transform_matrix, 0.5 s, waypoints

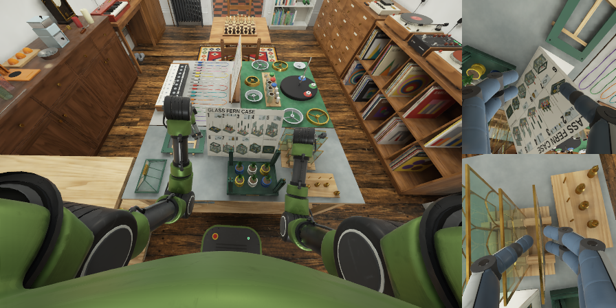R 546 -380 162, -3 -50 -87, -100 6 0, 14, tips 0 -16 145, 12 15 147, -12 15 146. L 551 188 287, 13 -12 -98, 90 42 6, 55, tips 0 36 145, 12 -36 147, -12 -36 146. Base. Camera 101 3 846, 51 3 -86, 5 -100 0
right matrix: -0.047 -0.998 -0.031 0.546 -0.867 0.056 -0.496 -0.380 0.497 0.003 -0.868 0.162; gripper: 0.014; thumb: 0.000 -0.016 0.145; index: 0.012 0.015 0.147; middle: -0.012 0.015 0.146
left matrix: -0.411 0.903 0.126 0.551 0.897 0.425 -0.121 0.188 -0.163 0.063 -0.985 0.287; gripper: 0.055; thumb: 0.000 0.036 0.145; index: 0.012 -0.036 0.147; middle: -0.012 -0.036 0.146
base: 0.000 0.000 0.000

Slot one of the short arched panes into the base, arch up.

right matrix: -0.048 -0.998 -0.028 0.546 -0.866 0.056 -0.496 -0.380 0.497 0.001 -0.868 0.156; gripper: 0.008; thumb: 0.000 -0.013 0.145; index: 0.012 0.010 0.147; middle: -0.012 0.012 0.146
left thumb: 0.000 0.037 0.145
